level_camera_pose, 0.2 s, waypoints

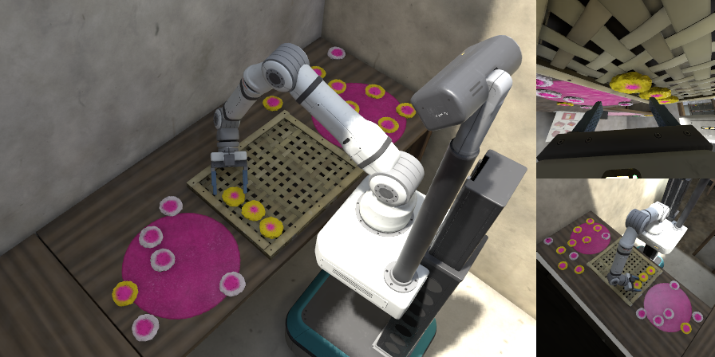R -112 1295 916, 4 62 -78, 99 7 11, 83. Base. Camera 1360, 0 80 60, 100 -1 0
R472824479504562422599507511083 B500500500

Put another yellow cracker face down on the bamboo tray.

R468820474508570429596512523090
